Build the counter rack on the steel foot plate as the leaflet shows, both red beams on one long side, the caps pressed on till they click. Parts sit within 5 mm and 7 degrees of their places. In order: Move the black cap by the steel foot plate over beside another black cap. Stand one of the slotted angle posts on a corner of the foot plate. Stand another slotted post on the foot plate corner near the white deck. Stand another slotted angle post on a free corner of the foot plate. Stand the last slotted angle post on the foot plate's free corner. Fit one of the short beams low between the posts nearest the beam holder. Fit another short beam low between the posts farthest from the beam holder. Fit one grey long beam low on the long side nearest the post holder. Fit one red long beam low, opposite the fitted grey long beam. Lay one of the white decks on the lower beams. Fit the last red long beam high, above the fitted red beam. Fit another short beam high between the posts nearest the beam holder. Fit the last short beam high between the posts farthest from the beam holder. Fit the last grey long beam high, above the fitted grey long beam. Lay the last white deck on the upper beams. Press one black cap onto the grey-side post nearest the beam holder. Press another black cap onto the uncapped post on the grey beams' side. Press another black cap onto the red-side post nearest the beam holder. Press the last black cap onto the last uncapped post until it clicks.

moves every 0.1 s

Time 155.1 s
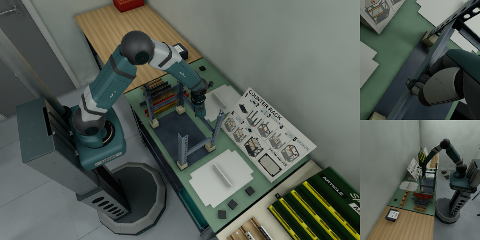C557 R519727411474580554534560428000t534554616i520548621m505540564e467601378

R502508502
R501506501
R500505500
R499502499
R498500499
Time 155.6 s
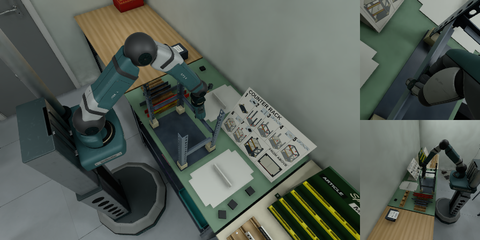C557 R519730411474580554535560428000t534554616i520548621m505540564e468602378

hold
hold
R500500499
hold
hold
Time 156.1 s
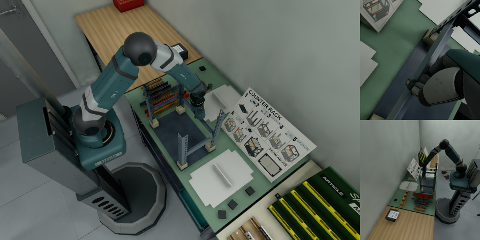C557 R519730410474580554535560428000t534554616i520548621m505540564e468602378

hold
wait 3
Rt510493502i502499500
Rt510490503
Rt510487504
R501500501500500500500t509495500i500499499
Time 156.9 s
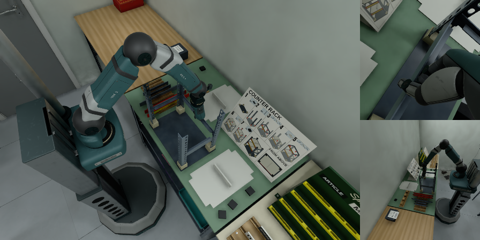C557 R518730410474580554534560428000t544543619i522547622m505540564e468602378

R501500501t508503496
Rt505507495i498500498
hold
Ri498501500
Ri499502502
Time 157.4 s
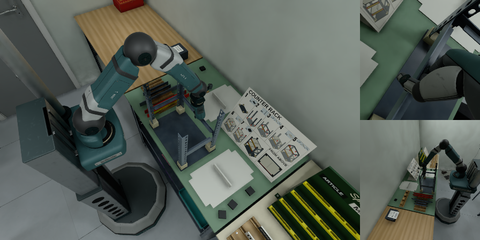C557 R519730410474580554535560428000t551549614i519547620m505540564e468602378

Rt500501500i500499501
Ri501500502
Rt499502499
Ri501499500
Ri502499499
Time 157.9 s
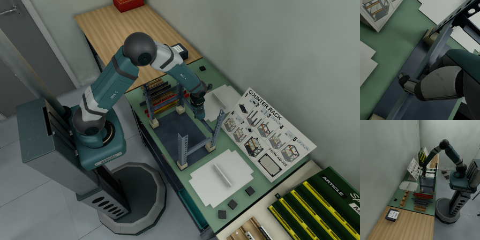C557 R518730410474580554534560428000t550551614i520547622m505540564e468602378

Rt500501499i502499498
Rt500501499i502500499
Ri500500498
Ri499501499
R501498501i499500500
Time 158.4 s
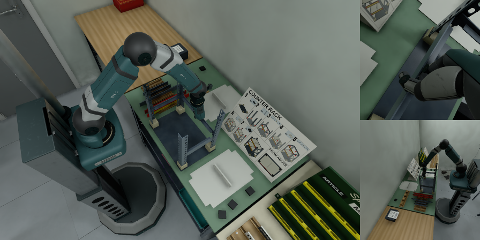C557 R518730410474580554534560428000t550552613i521547620m505540564e468602378

R500492500i499500502
R499485499i499497500
R499476500500498500500i498496500
R499471503500495501500t498499502i499499500
R500474512500486501500t497497503i500502500
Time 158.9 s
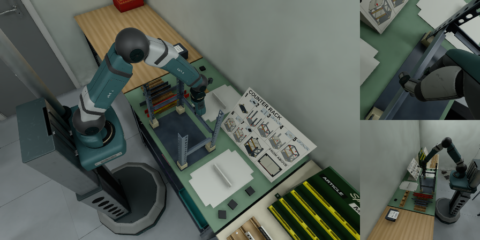C557 R518720411471580553538560430000t549552614i520545621m505540564e463597376

R500483520500477501500t496496504i501502500
R501495528500468501500
R502505532500462501500t498497503
R501511534500460501500
R500514534500460501500
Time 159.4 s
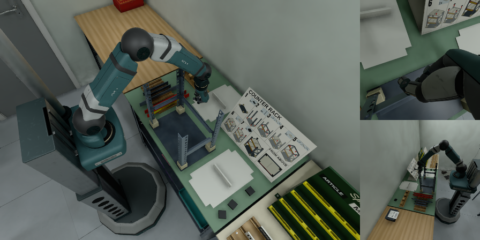C557 R517720426444579525571561465000t545547618i521547621m505540564e465602384

R498514534500460501500t500499501
R496514533501460501500t500498501
R494514532501460500500
R493514532501461500500
R491514531501461501500
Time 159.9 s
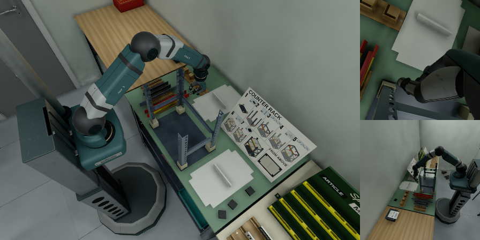C557 R514727441440578481575563522000t545545619i521547621m505540564e469614396

R490514530501460501500
R488513527501460500500
R486512524501460500500
R484512520501460501500
R483512517501460501500
